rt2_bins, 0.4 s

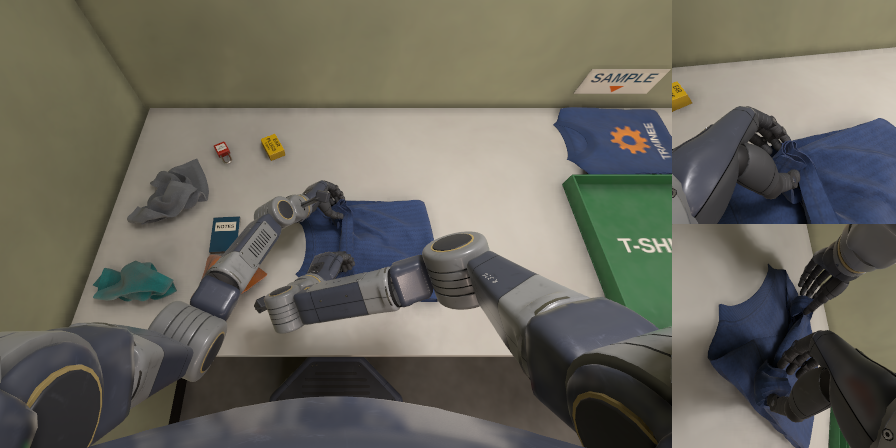R 354 -9 48, 1 -53 -85, 100 0 0, 36, tips 15 21 125, 21 73 126, 4 72 126, -13 73 122, -27 75 109. L 555 -9 55, 0 -62 -79, -100 0 0, 36, tips 14 -21 124, 21 -72 125, 4 -72 125, -13 -72 122, -28 -75 109. Base. Head 0 62. Camera 98 1 821, 47 0 -88, 0 -100 0

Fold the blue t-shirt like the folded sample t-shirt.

0 128 144 133 128 128 128 144 128 126 128 128 130 128 128 130 128 128 130 128 128 130 128 127 144 132 130 126 128 145 129 130 128 128 126 128 128 126 128 128 126 128 128 126 128 128 128 128 128 128
